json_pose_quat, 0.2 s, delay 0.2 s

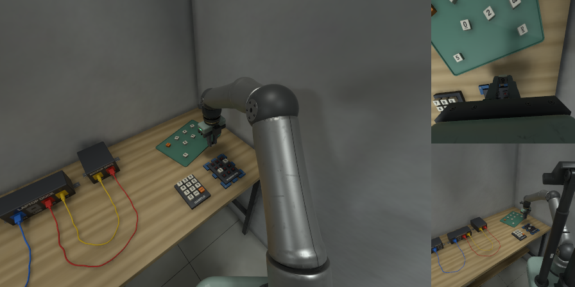R 638 170 69, 1 0 -100, 61 -79 0, 18. Base. Head 0 45. Camera 14 151 683, 71 0 -71, 1 -100 0
{"arm": {"position": [0.638, 0.170, 0.069], "rotation": [0.000, 0.947, 0.321, 0.006], "gripper": 0.018}, "base": [0.000, 0.000, 0.000], "head": [0.006, 0.784]}

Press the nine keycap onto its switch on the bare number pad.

{"arm": {"position": [0.585, 0.128, 0.062], "rotation": [0.002, 0.940, 0.341, 0.000], "gripper": 0.000}, "head": [0.009, 0.781]}
